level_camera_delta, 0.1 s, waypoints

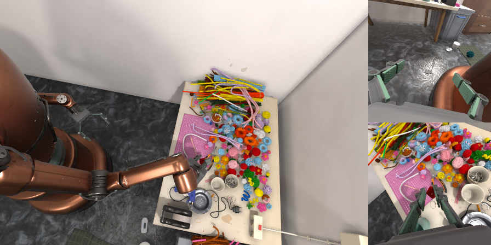R 140 917 217, 36 80 48, 76 4 -65, 25. L -464 1113 433, 66 54 -52, -64 4 -77, 138. Camera 1437, 5 91 42, 100 -6 0

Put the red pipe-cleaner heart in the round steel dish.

R520490380490533507494 L500499500500500500500
